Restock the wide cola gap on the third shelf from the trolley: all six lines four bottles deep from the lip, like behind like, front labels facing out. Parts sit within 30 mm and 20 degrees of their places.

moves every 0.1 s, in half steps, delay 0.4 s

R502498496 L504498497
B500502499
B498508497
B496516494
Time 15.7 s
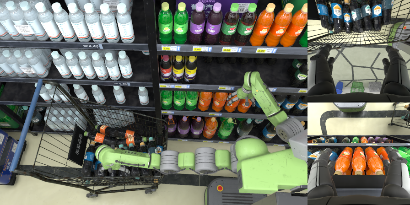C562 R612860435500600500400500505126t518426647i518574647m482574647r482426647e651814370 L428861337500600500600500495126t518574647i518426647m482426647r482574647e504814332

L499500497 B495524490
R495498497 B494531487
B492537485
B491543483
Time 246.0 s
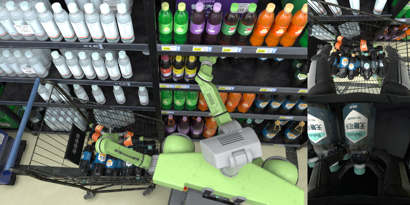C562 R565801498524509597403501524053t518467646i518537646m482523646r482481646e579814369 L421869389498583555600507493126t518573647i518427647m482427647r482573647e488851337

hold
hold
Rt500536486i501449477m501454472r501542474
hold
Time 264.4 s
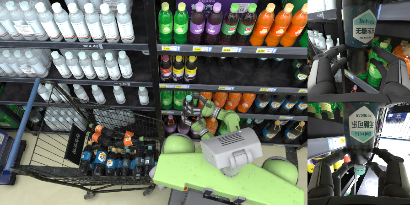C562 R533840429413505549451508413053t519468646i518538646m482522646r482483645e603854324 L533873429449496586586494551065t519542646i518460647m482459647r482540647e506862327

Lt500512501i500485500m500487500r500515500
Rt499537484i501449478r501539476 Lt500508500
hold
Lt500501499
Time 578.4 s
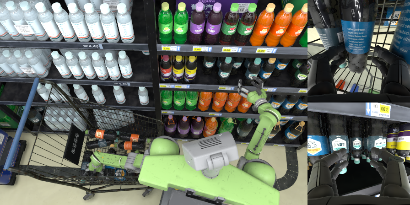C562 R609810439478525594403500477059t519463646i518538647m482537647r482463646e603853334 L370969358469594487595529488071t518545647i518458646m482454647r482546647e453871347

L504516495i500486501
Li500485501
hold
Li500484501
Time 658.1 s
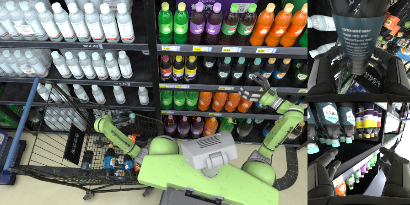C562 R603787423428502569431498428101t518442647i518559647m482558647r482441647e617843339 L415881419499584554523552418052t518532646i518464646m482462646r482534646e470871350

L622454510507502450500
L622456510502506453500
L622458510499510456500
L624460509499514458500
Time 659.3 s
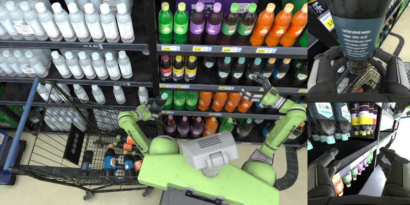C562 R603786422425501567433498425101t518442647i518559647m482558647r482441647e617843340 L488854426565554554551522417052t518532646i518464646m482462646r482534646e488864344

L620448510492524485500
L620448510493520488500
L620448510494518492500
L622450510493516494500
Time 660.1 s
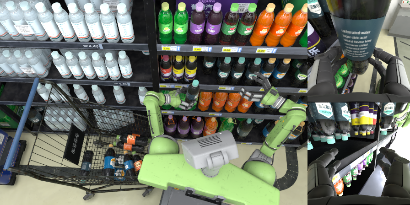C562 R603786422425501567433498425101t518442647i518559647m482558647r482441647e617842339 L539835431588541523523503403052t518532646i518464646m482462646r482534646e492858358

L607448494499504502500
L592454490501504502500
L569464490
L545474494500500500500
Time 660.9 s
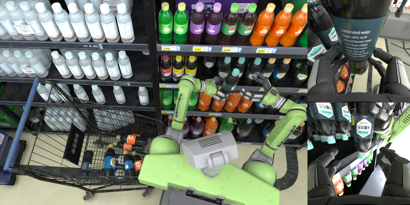C562 R603786422425500567433498425101t518442647i518559647m482558647r482441647e617843340 L585816431589544510512499401052t518532646i518464646m482462646r482534646e512845376

hold
hold
hold
hold
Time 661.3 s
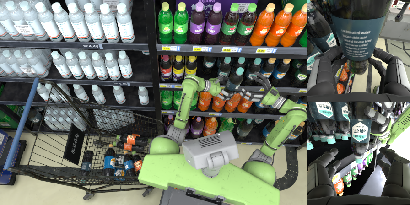C562 R603786422425500567433498425101t518442647i518559647m482558647r482441647e617843340 L587815432589544510512499401052t518532646i518464646m482462646r482534646e512845377

R495498496
L495498496
R495498496
hold
hold
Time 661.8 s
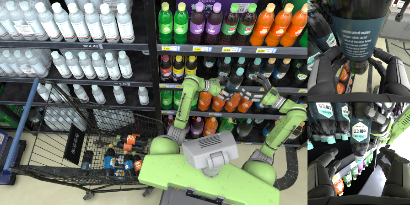C562 R603786422425500567433498425101t518442647i518559647m482558647r482441647e617843340 L587815431589544510512499401052t518532646i518464646m482462646r482534646e512845377

hold
R482494514498496506500t500506500i500495500m500495500r500504500
R465490530497494510500t500512500i500490500m500489500r500510500
R457490538498494508500i500489500m500488500r500511500
R458492534498496506500t500507500i500489500m500488500r500510500 L497496497
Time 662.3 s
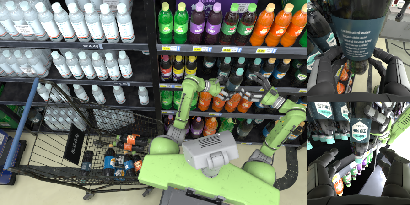C562 R602786422425500567433498425101t518442647i518559647m482558647r482441647e617843340 L587816431589544510512499401052t518532646i518464646m482462646r482534646e512845376

R462496527i500489500m500488500r500511500
R468496520t500503500i500488500m500488500r500511500
R480496511t500505500i500488500m500488500r500511500
R491498502t500508500i500501500m500488500r500512500 Lt500467488
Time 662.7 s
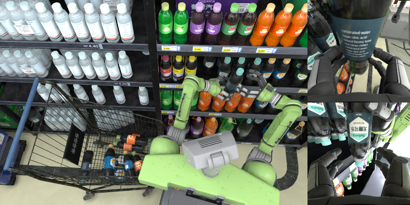C562 R596785428423498564437493423080t518453647i518549647m482548647r482451647e615842344 L587816431589544510512499401052t518532646i518464646m482462646r482534646e512845376

Rt500509500i500502500m500488500r500512500
Rt500512500m500488500r500513500
Rt500513500m500488500r500513500
Rt500500499m500500499r500513499
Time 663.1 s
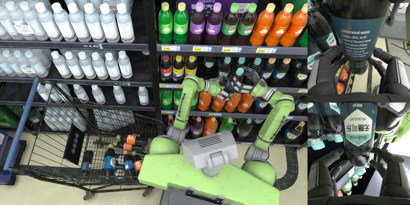C562 R590784432422497563437492423066t518456647i518539647m482535647r482462647e613842346 L587816431589544510512499401052t518532646i518464646m482462646r482534646e512845376

Rt500508498i500489499m500487496r500509497
Rt500523493i500467492m500467486r500525488
Rt500536486i500451481m500452473r500540475
Rt500539483i500448477m500450469r500544471
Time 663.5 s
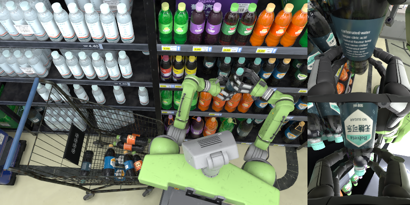C562 R591784433423497563437492423059t518466648i518541647m482526648r482477647e613842346 L587816431589544510512499401052t518532646i518464646m482462646r482534646e512845376

Ri500449478m500452470r500543472
Rm500453471r500542474
R499498496t500537484
R499494496
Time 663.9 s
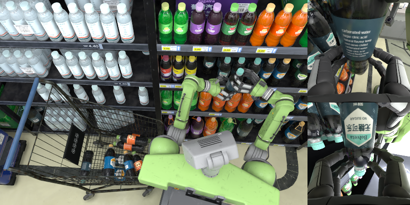C562 R590784433423497563437492423055t518467647i518538646m482523646r482481646e613842346 L587816431589544510512499401052t518532646i518464646m482462646r482534646e512845376

R499492496
R499490498
hold
hold
R499494496
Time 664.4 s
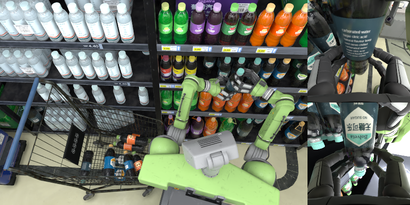C562 R591784433423497563437493423054t518468646i518537646m482523646r482482645e613841346 L587815431589544510512500401052t518532646i518464646m482462646r482534646e512845376

hold
L497496497
hold
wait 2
L499502498t500471490i500544482m500546482r500457482
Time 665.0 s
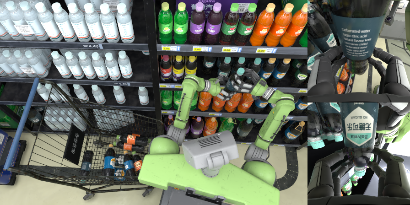C562 R591783433423497563437492423054t519468646i518538646m482523646r482482645e613841347 L587815431589544510512500401052t518532646i518464646m482462646r482534646e512844377

Lt500488497i500520496m500521496r500480496
L499500498t500501500i500500501m500500501r500500501
Lt500501500i500499500m500499500r500501500
Lt500501500i500499500m500499500r500501500
Lt500501500i500499500m500499500r500501500
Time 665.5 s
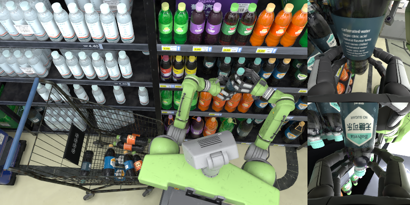C562 R591783433423497563437492423054t519468646i518538646m482523646r482482645e613841347 L587815431589545510512500401052t518533646i518464646m482462646r482534646e512844377

Lt500504500i500497500m500497500r500503500
Lt500511500i500490500m500490500r500510500
Lt500516500i500486500m500486500r500515500
Lt500517500i500483500m500483500r500517500
Lt500517500i500483500m500483500r500517500
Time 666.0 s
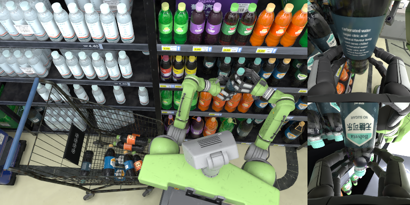C562 R591783433423497563437493423054t519468646i518538646m482523646r482482645e613841347 L587815431589544510512499401059t518536646i518461647m482459647r482538647e512844377

Lt500514501i500483500m500483500r500517500
Lt500516500i500484499m500486499r500516499
Rr500541475 Lt500510500i500491500
Li500497500m500498500r500505500
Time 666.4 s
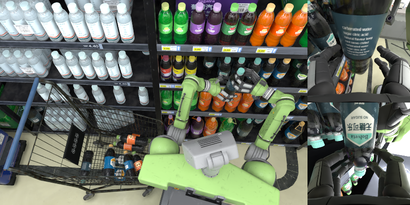C562 R591783433423497563437493423054t519468646i518538646m482523646r482482645e613841347 L587815431589544510512499401099t518557647i518442647m482440647r482557647e512844376

hold
hold
hold
hold
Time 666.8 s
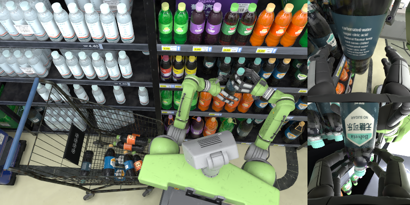C562 R591783433423497563437492423054t519468646i518538646m482523646r482482645e613841347 L587815431589544510512499401126t518573647i518427647m482426646r482573646e512844376

hold
L497498497
L485492496
L466486495
L446476492
R495496496 L428466489
R480500499502506499500 L415476493498496499500
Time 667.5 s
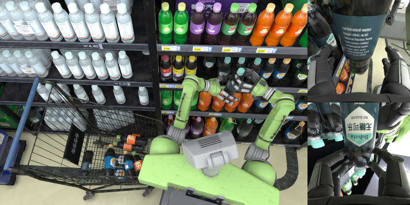C562 R591783433423497563437492423054t519468646i518538646m482523646r482482645e613841347 L587815431589544510512499401126t518573647i518427647m482427647r482573647e512844376

R460504504504514495500 L405496497496492499500
R435508511502526492500 L394520500494488498500
R418506519499538487500 L385534502494484498500
R411502523495548488500 L380542500492480498500
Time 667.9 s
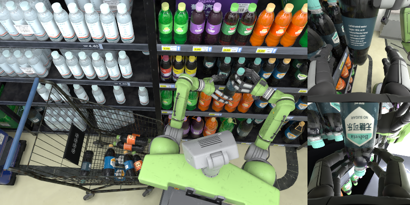C562 R591783433423497563437492423054t519468646i518538646m482523646r482482645e613841347 L577811430589544511512499401126t518573647i518427647m482427647r482573647e508842376

R413494524491554489500 L378542498492478498500e458528457
R425492523491558494500i501449478m501453472r501540476 L381542497494476500500e463526459
R439494519495560496500e452498500 L384544500495476503500e469522462
R456500511502560499500e454498494 L384544500495476505500e473516464
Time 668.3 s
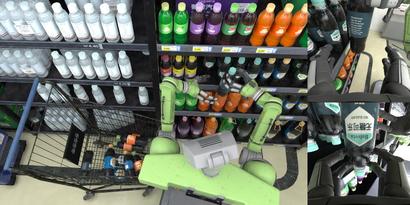C562 R577786437438502579421498438054t519468646i518538646m482523646r482482645e600846343 L553814431588543518522495403126t518573647i518427647m482427647r482573647e495846368

R473502501509560498500 L384544500495474505500
R485510496511556499500 L384542500496474507500
R493516496513548499500 L384542500496474507500
R501516519510532501500 L385544498494474507500
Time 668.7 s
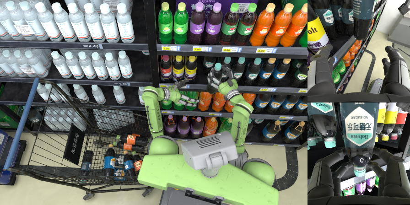C562 R564786442470509595405499470054t519468646i518538646m482523646r482482645e587845342 L530822431585544530537492407126t518573647i518427647m482427647r482573647e489851361

R504508545506516502500 L385544496494472509500
R509502558e495492519 L386544494494472509500e480510488
R508500560500502500500i501449477m501453471r501540476 L387546490492470508500
R508498560 L386548484490470508500
